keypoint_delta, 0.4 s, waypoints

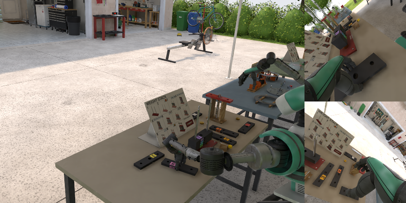R 626 525 1676, 0 100 1, -72 -1 70, 73, tips 15 3 125, 21 90 126, 4 91 126, -13 91 122, -28 92 108. L 202 893 1310, 3 100 -2, -54 0 -84, 50, tips 16 -14 125, 20 -79 125, 4 -78 125, -12 -77 122, -28 -75 109. Base. Camera 907, 2 37 93, 100 -5 0

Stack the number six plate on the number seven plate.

R500500500496500503503500497t500500500i500501500m500500500r500500500l500500500 L499494500509500512492500487t502461489i500522495m500513497r501506499l500500500 B500500500
